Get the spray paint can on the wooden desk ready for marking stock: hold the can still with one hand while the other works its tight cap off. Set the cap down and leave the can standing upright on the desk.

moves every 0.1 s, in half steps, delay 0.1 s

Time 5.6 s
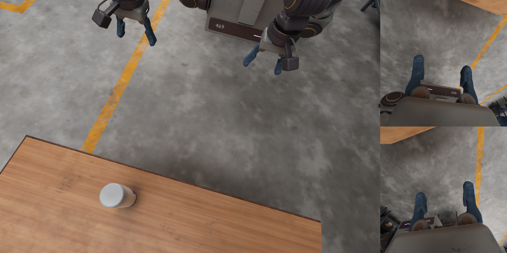C566 R472592353500600500404500526072e498547406 L556595338500600500404500526072e598547381

hold
B499498504
B498492515
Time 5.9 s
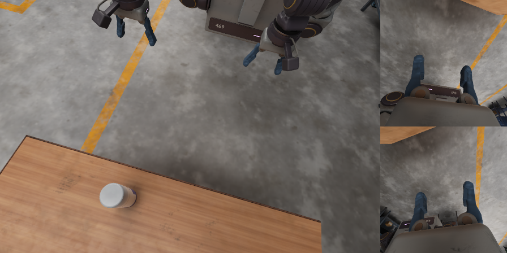C566 R472592353500600500403500526072e498547406 L556595338500600500403500526072e598547381

B497485530
B495477545
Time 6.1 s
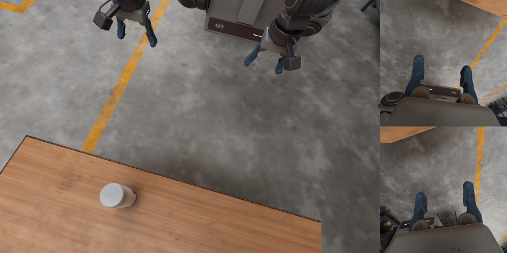C566 R472592351500600500403500523072e497547405 L557595338500600500403500523072e598547382

B494471556
B493467564
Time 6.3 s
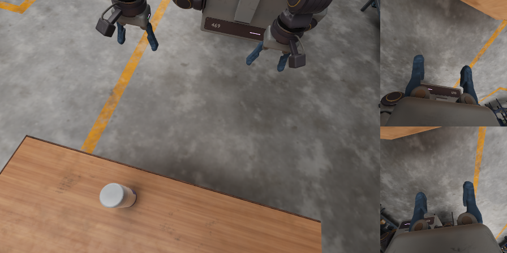C566 R474592347500600500401500516072e495547403 L559595340500600500401500516072e597547386

B493465569
B493464571
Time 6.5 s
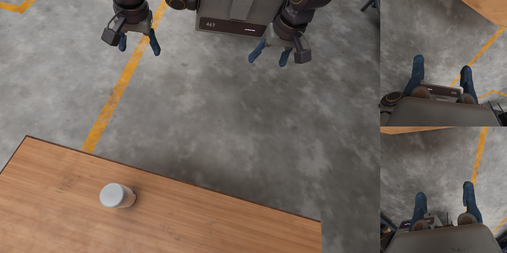C566 R475592341500600500400500506072e491547400 L561595344500600500400500506072e594547393

B493465569
B494467563
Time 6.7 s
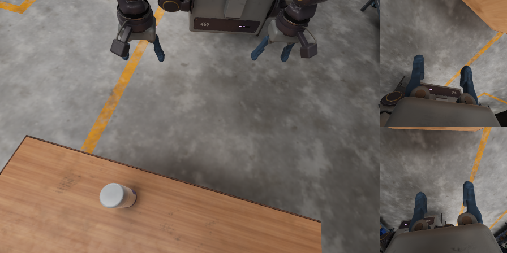C566 R478592336500600500400500495072e487547395 L563595348500600500400500495072e591547400

B495472554
B495478542
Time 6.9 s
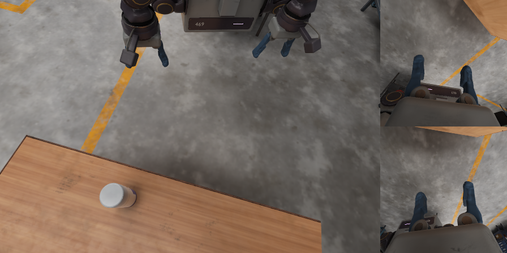C566 R481592331500600500401500486072e484547391 L565595351500600500401500486072e587547406

B496486529
B498493514
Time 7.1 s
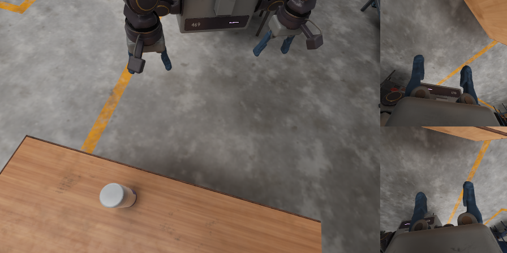C566 R483592328500600500402500480072e483547388 L565595353500600500402500480072e584547410

hold
hold
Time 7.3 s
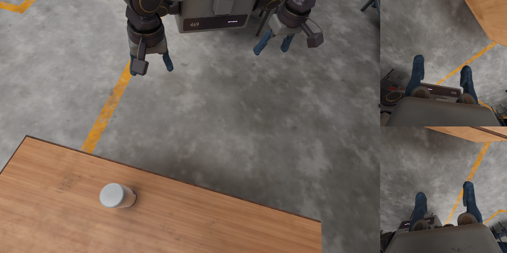C566 R484592327500600500402500478072e482547386 L565595354500600500402500478072e583547411

hold
hold
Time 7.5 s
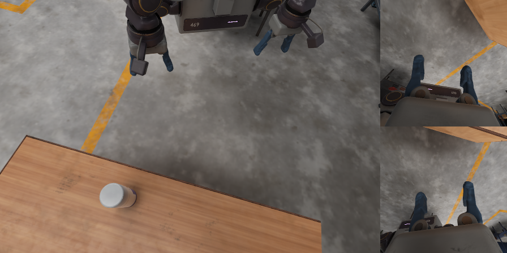C566 R484592327500600500402500478072e482547387 L566595353500600500402500478072e583547411

hold
R495512492498498503500 L495504492498504499500
R489528484496496507500 L491510485495510497500
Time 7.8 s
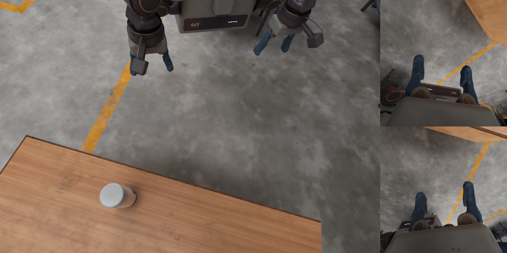C566 R484592327500600500402500478072e482547387 L566595353500600500402500478072e583547411

R480554468493492515500e466508486 L482520472490518494500
R471576456488488519500e459514479 L475530461485526490500
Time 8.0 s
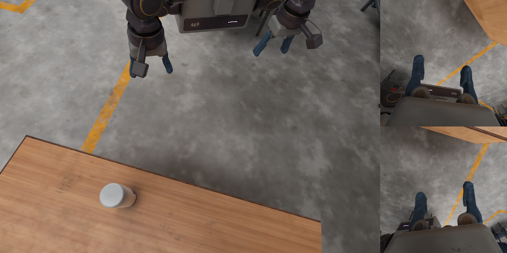C566 R483594326498600499403498477072e480547386 L565596352501600499402501481072e582547410

R465594443483484523500e453522470 L470538450480532490500
R461606435478482524500 L466542445478536491500
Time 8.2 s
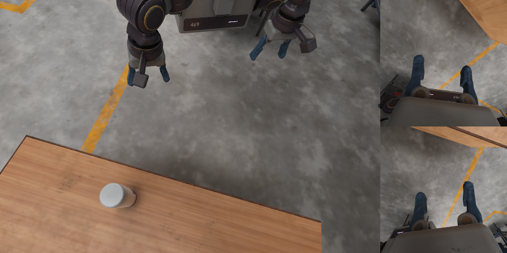C566 R480600323493600497404492475072e477548384 L563598349503600495401503487072e582548409

R459612429472482522500 L465544443474538493500
R462612426466482516500 L464544442473540495500
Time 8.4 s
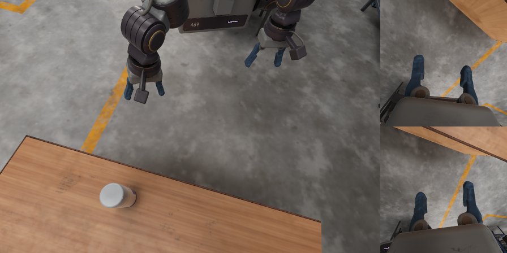C566 R477609317486599491406484470072e473550381 L560602345506599489400505498072e581549406

R463610424460484510500 L464544444471540501500
R464606425455486504500 L464542444469538504500
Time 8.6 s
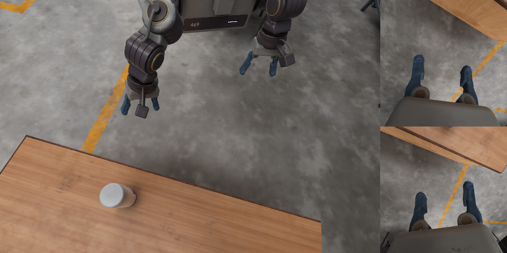C566 R473619311481596481409475467072e469554377 L557606339506598480401508509072e581551404

R468600428452490498500 L465542447469536509500
R472590432450492492500 L465542450468534510500
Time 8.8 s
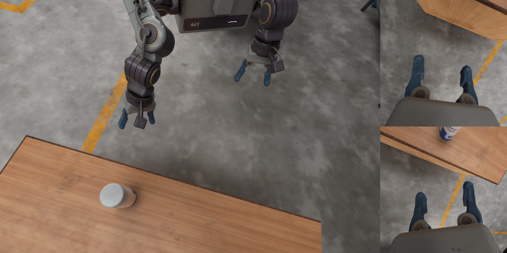C566 R470629304480593469411469466072e464557374 L554610335502596472402508520072e583552402

R475578439452496486500 L466542453467532515500
R479568444452500482500 L468542454465530518500
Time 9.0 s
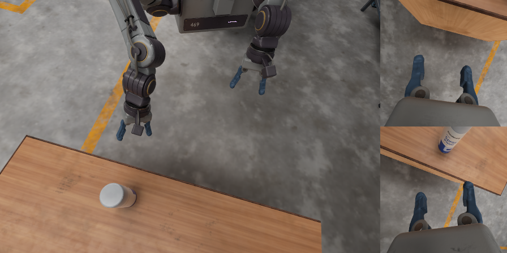C566 R468637298482588455411466469072e459562372 L551613330497593463405508530072e586554400

R483560449453504480500 L471542456464528523500
R483554452456506479500 L472540459465526525500
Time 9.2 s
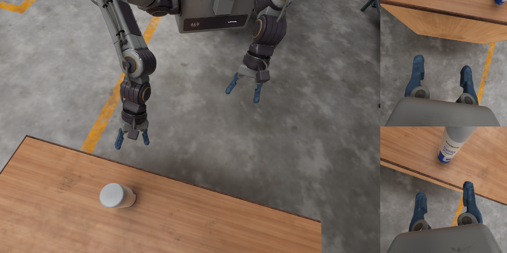C566 R466643293487581444410466473072e454566370 L548617326488588455408507538072e590555398

R485546457457510478500 L476538463467522526500
R485540460458512476500 L479534470471516527500
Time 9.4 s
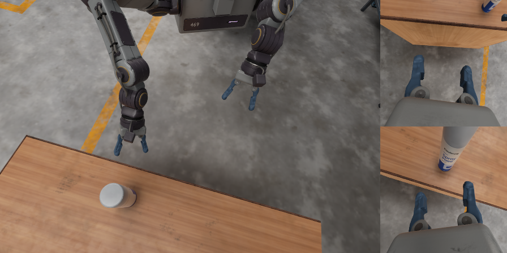C566 R464648288490574434407469479072e450571369 L545621322478582447411505545072e594558395

R487534464459514474500 L486526477477512521500
R488530466459516474500 L491518485485508516500
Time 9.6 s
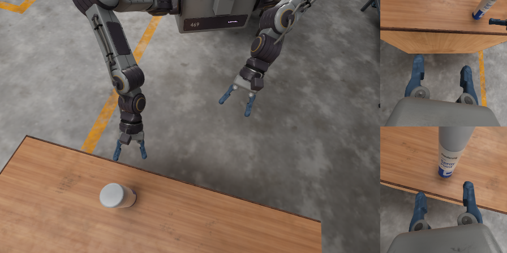C566 R463652285493566425405473486072e447576368 L543624319469575442413502549072e598561393

R490524468461520475500
R490520470464522475500 L498504496
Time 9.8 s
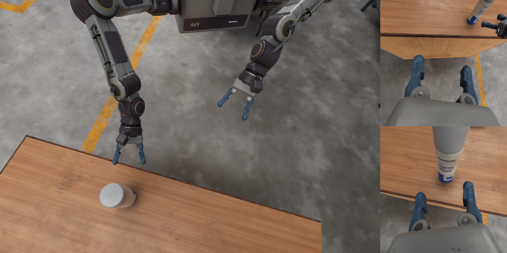C566 R462655282494557418402479493072e445581367 L542626318464570439414501552072e601564392

R492518471466520476500
R492516476469518478500
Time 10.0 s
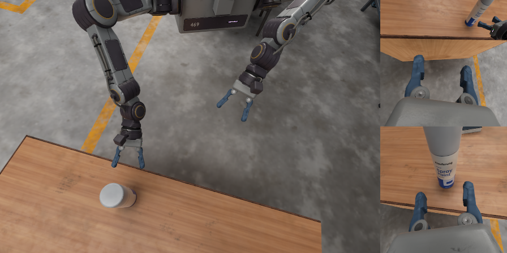C566 R461656279492548413401486502072e445585365 L542626317462569438415500552072e602564391

R495512482476514482500
R498508489484510488500
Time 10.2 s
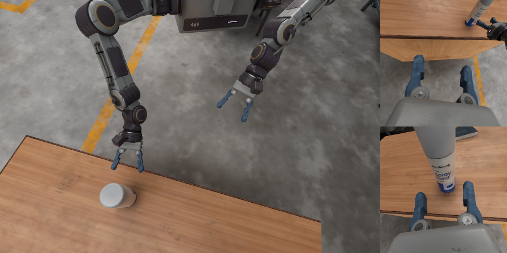C566 R461658276490541409401494509072e446590363 L542626317462569438415500552072e602564391

R500504493490506494500
hold
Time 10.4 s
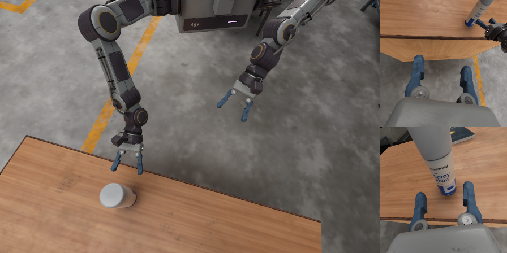C566 R460659275488536407401499512072e446592362 L542626317462569438415500552072e602564391

hold
hold
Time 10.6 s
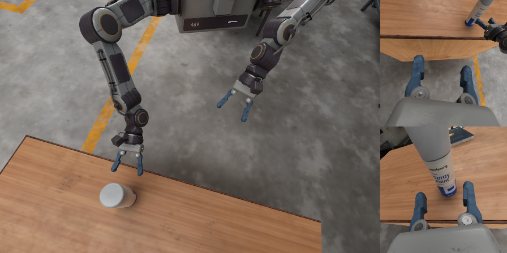C566 R460659275487534407401500514072e446593362 L542626317462569438415500552072e602564391

R498504489
R495508473
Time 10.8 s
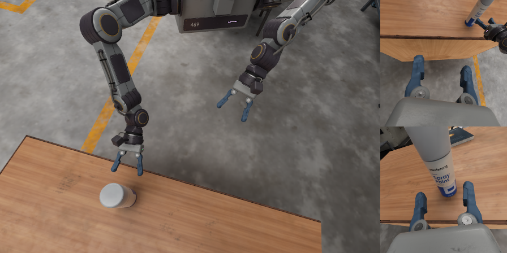C566 R460659275487534407401500514072e447593362 L542626317462569438415500552072e602564391

R493516448
R490522430
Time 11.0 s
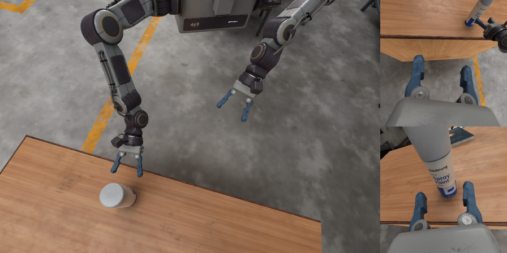C566 R460660273487534407401500514072e448594361 L542626317462569438415500552072e602564391

R492524426
R494522435
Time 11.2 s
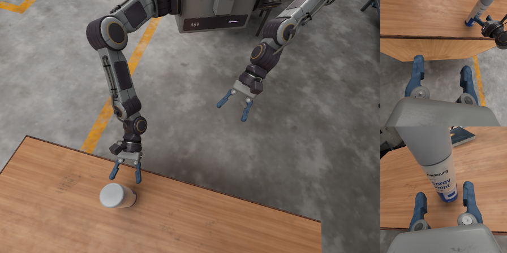C566 R459661267487534407401500514072e451597359 L542626317462569438415500552072e602564391

R496518450
R496514465
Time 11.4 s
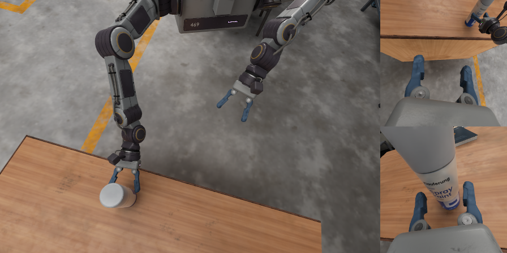C566 R458663261487534407401500514072e455603356 L542626317462569438415500552072e602564391

R498508480
R498504492
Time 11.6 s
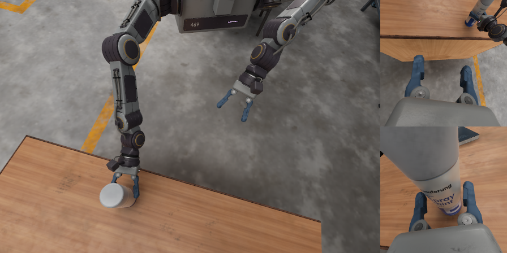C566 R458665257487534407401500514072e458606355 L542626317462569438415500552072e602564391

hold
R498500499500500500460
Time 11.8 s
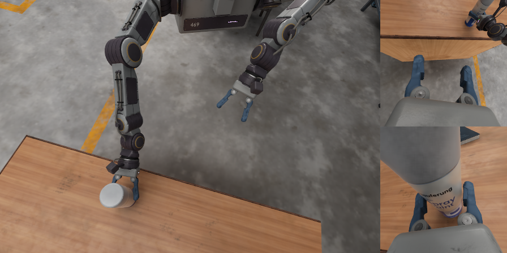C566 R458665256487534407401500514072e459608355 L542626317462569438415500552072e602564391

R500500500500500500460
R500500500500500500460
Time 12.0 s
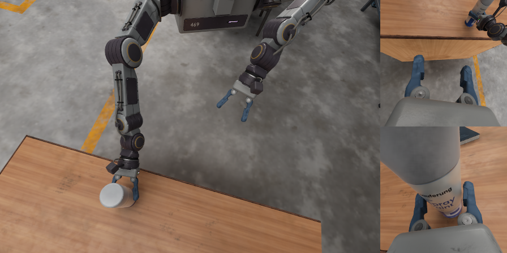C566 R458665256487534407401500514072e459608355 L542626317462569438415500552072e602564391

hold
R500500500500500500460
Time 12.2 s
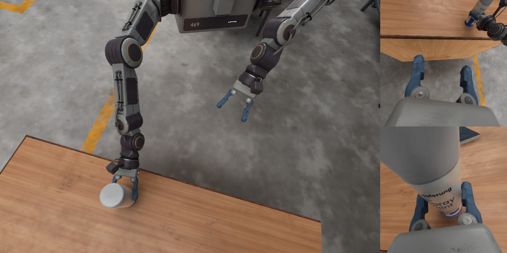C566 R458665256487534407401500514065e459608355 L542626317462569438415500552072e602564391

R500500500500500500490
R500500500500500500490
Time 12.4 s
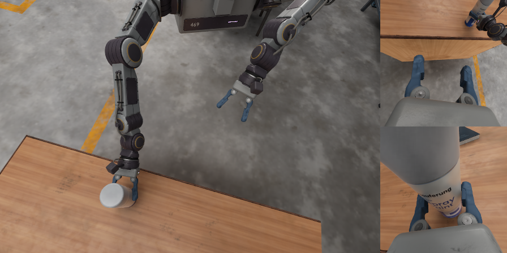C566 R458665256487534407401500514065e459608355 L542626317462569438415500552072e602564391

R500500500500500500490
R500498500
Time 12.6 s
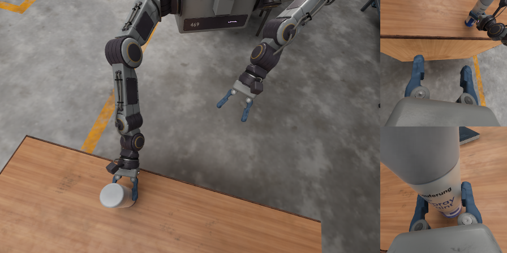C566 R458665256487534407401500514065e459608355 L542626317462569438415500552072e602564391

R501486503
R506472509500498500500
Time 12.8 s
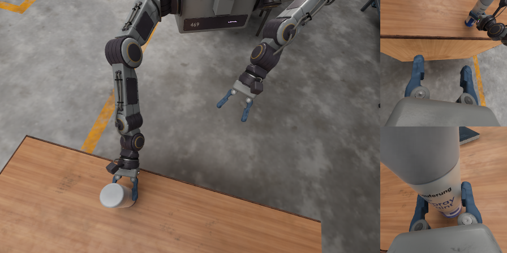C566 R458665256487534407401500514065e459608355 L542626317462569438415500552072e602564391

R523458519500494500500e472452511
R547452534500488500500
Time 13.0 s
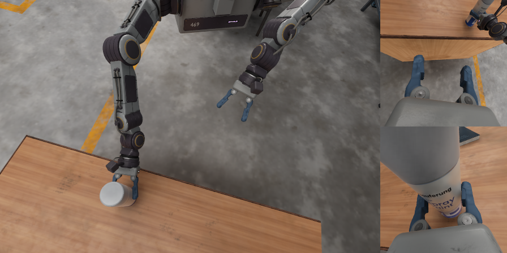C566 R458663257488534407401500513065e458606355 L542626317462569438415500552072e602564391

R577464551500480500500
R598478562500474500500
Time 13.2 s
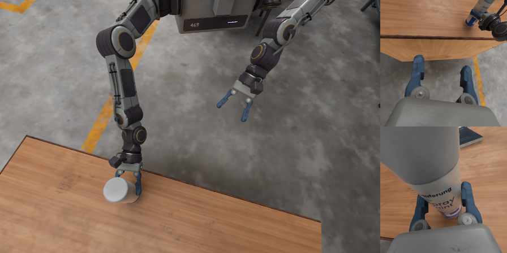C566 R463659261491534407400500509065e455601357 L542626317462569438415500552072e602565391

R612492566500470500500
R617498569498470499500
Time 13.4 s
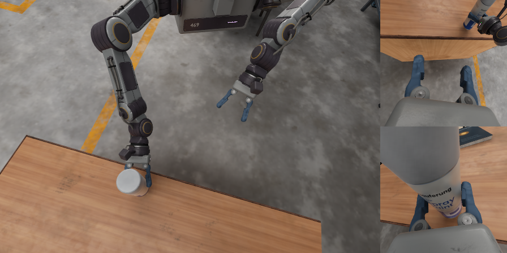C566 R472658266499535406400500501065e454596358 L542626317462569438415500552072e602565391

R619500570498470499500
R619500570500470500500e514484497
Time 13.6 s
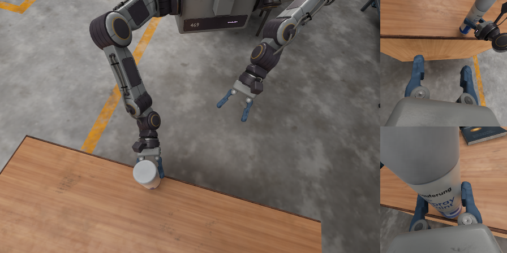C566 R482658273507534406400500492065e454593358 L542626317462569438415500552072e602565391

R619498570500468500500
R618498572501468498500
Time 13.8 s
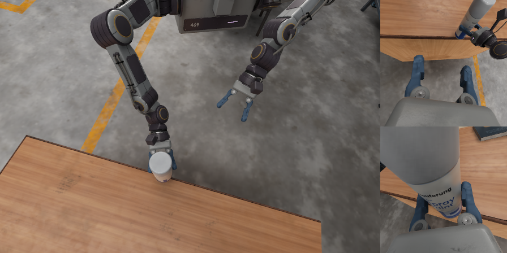C566 R492658279515534407401499483065e455591358 L542626317462569438415500552072e602565391

R619498573499468497500
R619498573498468499500
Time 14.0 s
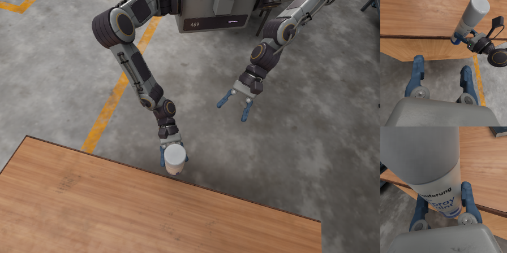C566 R502658285524535409403500474065e457589358 L542626317462569438415500552072e602564391

R619498573500468500500
R616498571500470500500
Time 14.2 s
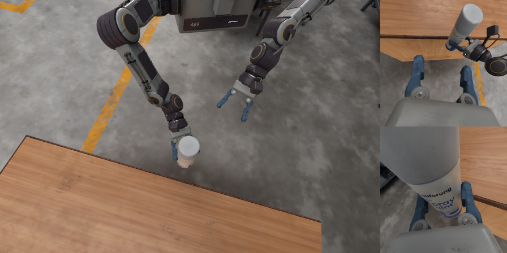C566 R513658292533534412406500465065e460588357 L542626317462569438415500552072e602565391

R609498567500472500500e544500490
R596500561500474500500
